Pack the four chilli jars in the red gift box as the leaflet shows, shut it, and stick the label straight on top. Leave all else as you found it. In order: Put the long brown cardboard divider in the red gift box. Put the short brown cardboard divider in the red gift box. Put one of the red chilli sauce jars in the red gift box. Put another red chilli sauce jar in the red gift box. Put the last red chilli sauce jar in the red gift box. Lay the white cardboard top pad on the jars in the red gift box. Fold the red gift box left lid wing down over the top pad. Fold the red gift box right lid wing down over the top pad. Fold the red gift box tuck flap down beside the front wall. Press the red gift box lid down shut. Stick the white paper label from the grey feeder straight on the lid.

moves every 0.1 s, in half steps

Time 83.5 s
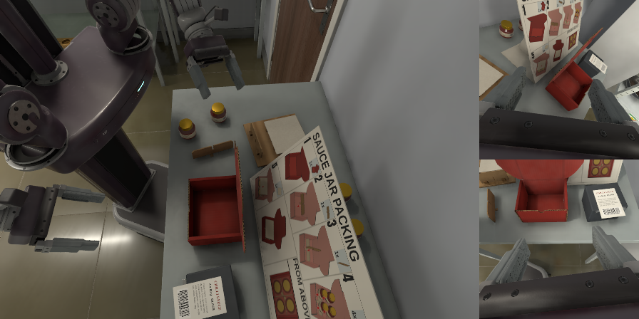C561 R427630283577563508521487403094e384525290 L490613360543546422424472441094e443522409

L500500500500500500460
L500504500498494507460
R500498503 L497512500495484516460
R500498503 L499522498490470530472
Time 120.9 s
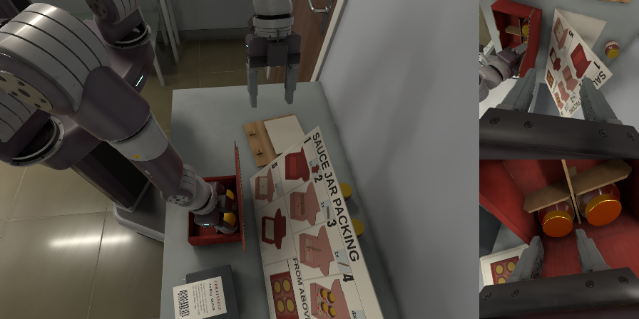C561 R495662295542591497507500600050e448545304 L515600341507591459599500516066e455520393

R498456501e501458502 L497456500e502460499
R498460501e503462500 L498460501e503462500
R498468501e504470499 L498468501e504464499
Re507484500 Le506476498
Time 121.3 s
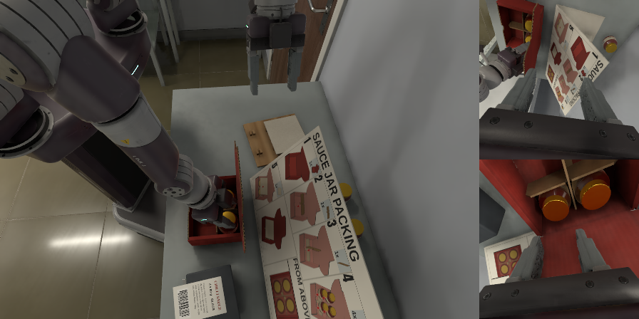C561 R495654295542591497507500600050e448536304 L515591341507591459599500516066e455512393

hold
hold
L498496501
hold
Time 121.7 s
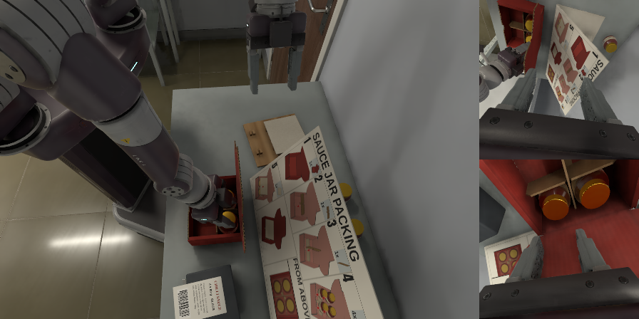C561 R495654295542591497507500600050e449536304 L515591341507591459599500516066e455511393

R496494501
R482484499498500501500
R469470499495496504500
R466446501487488510500
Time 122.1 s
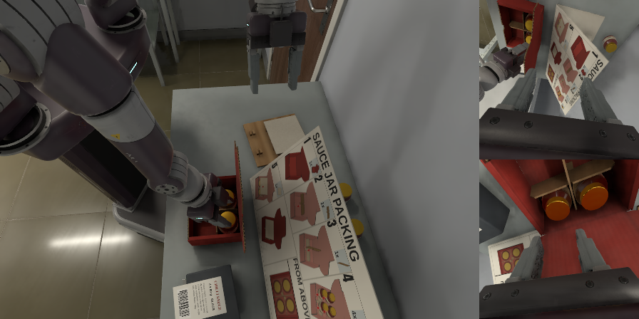C561 R492651295541591496506501600050e446532304 L515591341507591459599500516066e455510393

R469426509481478515500
R476410518484474515500
R484402525487472513500
R491408524490474510516
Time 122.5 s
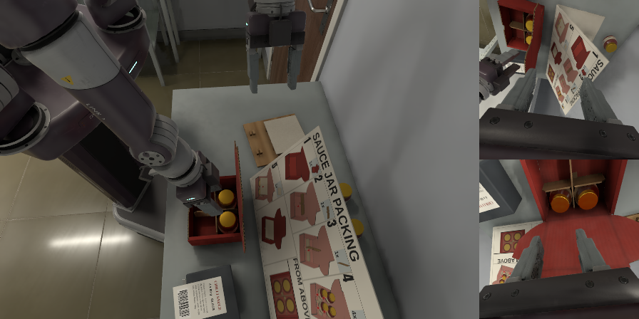C561 R487633298534594492488513598050e436517311 L515591341507591459599500516066e455510393

R494428522495476506500
R497442522499478506500
R498444524501478504500
R504438525502476503500
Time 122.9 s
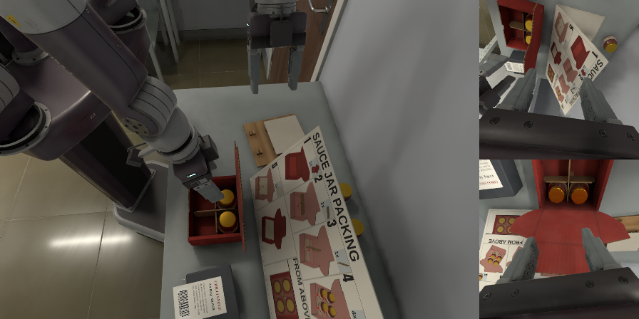C561 R486619302531595495472515595066e429507314 L516591341507591459599500516066e455511393

R519428528507466500500
R539424528515458496500
R563432517524454495500
R576446505527458492500
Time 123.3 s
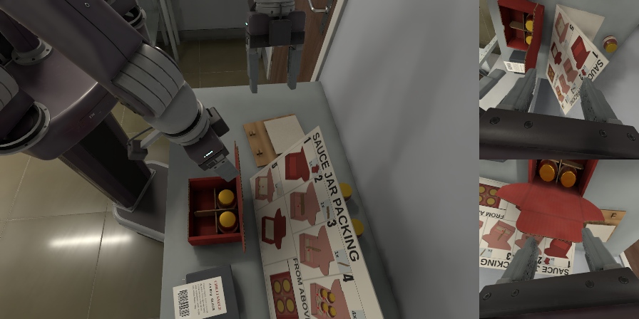C561 R491606307532594508450509586066e425504313 L515591341507591459599500516066e455511393

R568464493523468490500
R546478490517480492500
R519488495
R503494500503498498500
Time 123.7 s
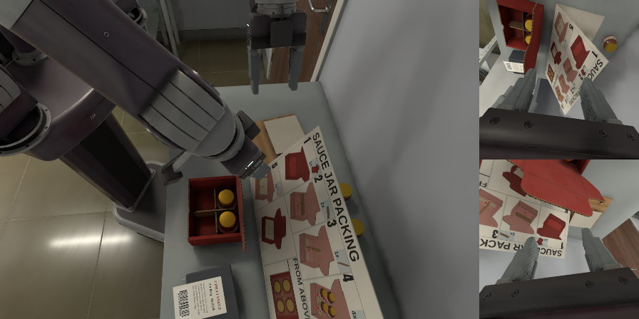C561 R504600305532590528434500575066e431508308 L516591341507591459599500516066e455510393

hold
hold
B501499501
B505494505
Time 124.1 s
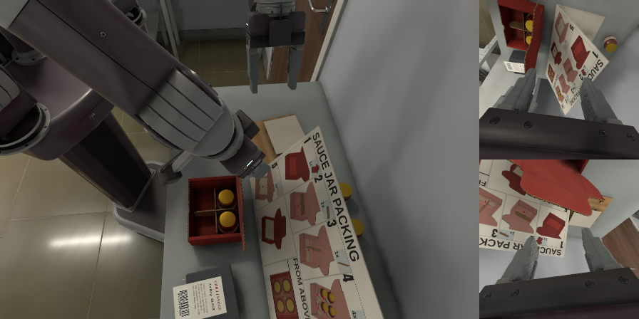C561 R504600305533590529434500575066e431508307 L515591341507591459599500516066e455510393

B511487512
R499500496 B518478521
B525470528
B531463535
